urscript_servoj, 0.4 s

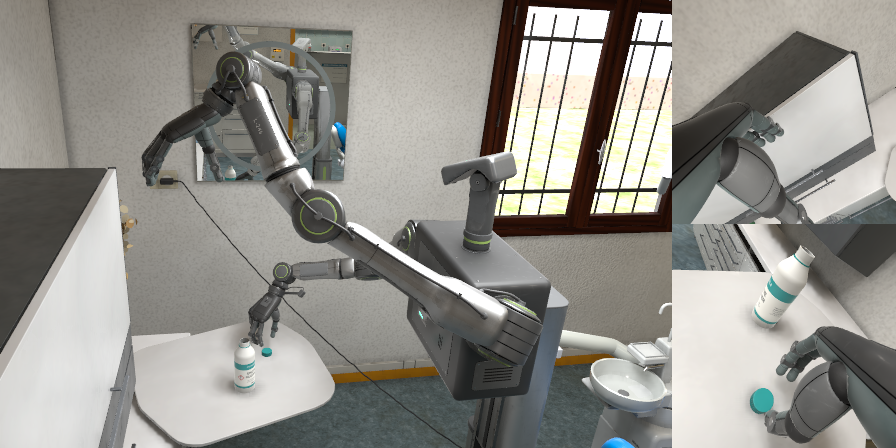R joints 4 54 61 93 -63 -76, 483 -673 70, 0 0 -100, 77 64 0, 50, tips 18 22 148, 28 89 149, 7 90 149, -12 48 79, -26 46 71. L joints 118 3 39 12 -116 30, 706 -81 880, 0 0 -100, -100 0 0, 114, tips 18 13 147, 25 -124 148, 5 -124 149, -15 -125 145, -33 -123 122. Torso joints 929. Camera 635 1112 1257, -20 -91 -38, -98 19 5
servoj([0.0614, 0.9430, 1.0673, 1.6255, -1.0975, -1.3261]) # right
rq_move(142) # right
set_thumb([0.018, 0.022, 0.148]) # right
set_index([0.028, 0.089, 0.149]) # right
set_middle([0.007, 0.090, 0.149]) # right
set_ring([-0.012, 0.048, 0.079]) # right
set_little([-0.026, 0.046, 0.071]) # right
servoj([2.0658, 0.0527, 0.6842, 0.2104, -2.0186, 0.5247]) # left
rq_move(0) # left
set_thumb([0.018, 0.013, 0.147]) # left
set_index([0.025, -0.124, 0.148]) # left
set_middle([0.005, -0.124, 0.149]) # left
set_ring([-0.015, -0.125, 0.145]) # left
set_little([-0.033, -0.123, 0.122]) # left
set_torso([0.929])

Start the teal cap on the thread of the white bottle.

servoj([0.0903, 0.8837, 0.9643, 1.6081, -1.0842, -1.4155]) # right
rq_move(149) # right
set_thumb([0.018, 0.023, 0.148]) # right
set_index([0.028, 0.087, 0.149]) # right
set_middle([0.007, 0.089, 0.148]) # right
set_ring([-0.012, 0.048, 0.078]) # right
set_little([-0.025, 0.046, 0.071]) # right
